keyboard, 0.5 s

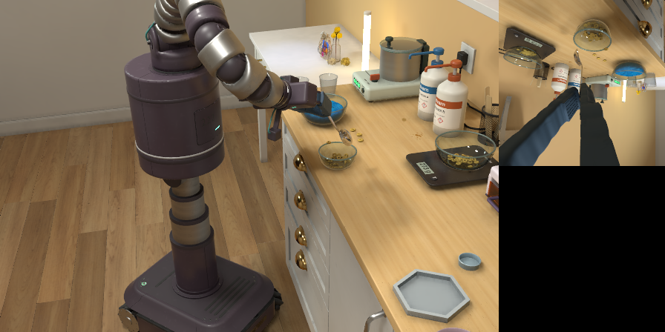R 152 633 1362, 61 51 61, -79 28 55, 3. Camera 831, -3 50 87, 100 5 0

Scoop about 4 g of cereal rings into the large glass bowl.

> a6 f46 s1 k3 q3 l2 x3
